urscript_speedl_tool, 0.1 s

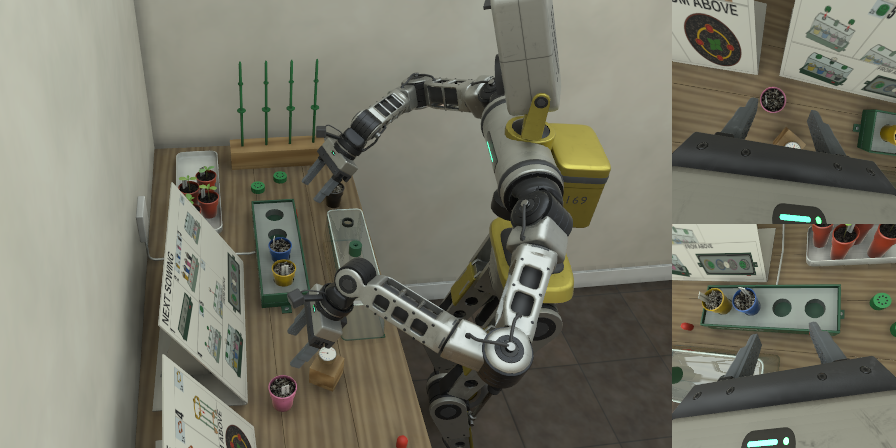R 2 1074 1371, -59 77 -26, -41 0 91, 68. L -19 1064 861, -49 87 -6, -12 0 99, 70. Base. Camera 1231, 4 65 76, 100 -5 0

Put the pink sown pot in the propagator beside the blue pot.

speedl(in_tool([0.000, -0.001, 0.000, -0.05, 0.00, 0.04]), a=5) # right
rq_move(98) # right
speedl(in_tool([0.001, -0.062, 0.083, 0.08, -0.10, -0.10]), a=5) # left
rq_move(93) # left
set_base([0.000, 0.000, 0.00])
